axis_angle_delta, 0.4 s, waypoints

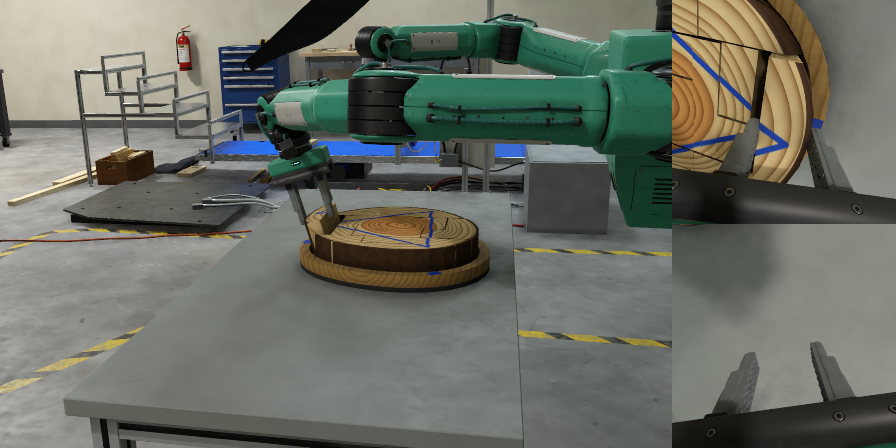R 625 -281 173, 1 0 -100, 100 5 1, 50. L 665 44 79, -28 -2 -96, 96 7 -28, 45. Camera 243 1321 441, 28 -92 -27, -96 -28 -3

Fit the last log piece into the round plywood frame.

right position: 0.0 0.0 0.0; rotation: 0.15 0.99 -0.03 0.9
left position: 0.1 0.0 -1.4; rotation: 0.36 0.42 -0.83 0.5; gripper: 3.5
